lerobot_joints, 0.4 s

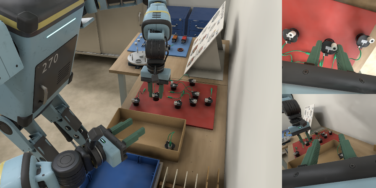R joints 26 58 -22 118 141 -25 92, 460 -190 181, 50 86 0, 86 -50 1, 43. L joints 121 30 -119 110 88 -64 -11, 439 131 62, 1 0 -100, -100 0 -1, 32. Torso joints 442. Base. Camera 644 -653 667, -26 76 -60, 95 30 -4
{"right_j1.pos": 25.8, "right_j2.pos": 58.1, "right_j3.pos": -22.1, "right_j4.pos": 118.4, "right_j5.pos": 141.3, "right_j6.pos": -24.5, "right_j7.pos": 92.4, "right_grip.pos": 39, "left_j1.pos": 120.7, "left_j2.pos": 29.6, "left_j3.pos": -119.4, "left_j4.pos": 109.6, "left_j5.pos": 88.0, "left_j6.pos": -63.9, "left_j7.pos": -11.1, "left_grip.pos": 29, "t1.pos": 442.3, "forward.pos": 0.0, "left.pos": 0.0, "turn_left.pos": 0.0}

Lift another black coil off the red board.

{"right_j1.pos": 25.8, "right_j2.pos": 58.2, "right_j3.pos": -22.1, "right_j4.pos": 118.4, "right_j5.pos": 141.3, "right_j6.pos": -24.6, "right_j7.pos": 92.4, "right_grip.pos": 39, "left_j1.pos": 129.0, "left_j2.pos": 27.6, "left_j3.pos": -114.7, "left_j4.pos": 108.8, "left_j5.pos": 98.5, "left_j6.pos": -69.8, "left_j7.pos": -4.2, "left_grip.pos": 1, "t1.pos": 441.7, "forward.pos": 0.0, "left.pos": 0.0, "turn_left.pos": 0.0}
